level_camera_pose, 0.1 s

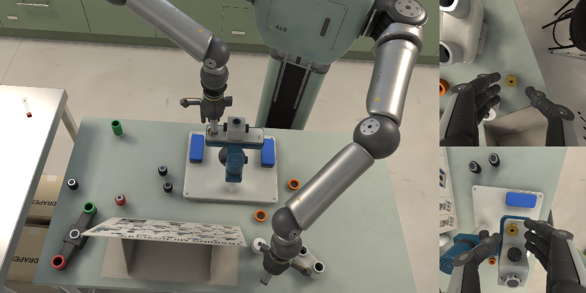R 20 966 699, 0 100 -1, -14 1 99, 39, tips 0 -29 145, 23 28 147, 0 28 147, -23 29 147. L 209 1123 292, 1 100 0, -54 0 -84, 43, tips 0 31 145, 23 -30 147, 0 -30 147, -23 -29 147. Base. Camera 1182, 4 84 54, 100 -5 0
R505742425500600499486501599039t500500500i500500500m500500500r500500500 L552781323501600500446500416043t500500500i500500500m500500500r500500500 B500500500

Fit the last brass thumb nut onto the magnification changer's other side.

R505746424499600500487500599039r500499500 L552786323500600500446500416043
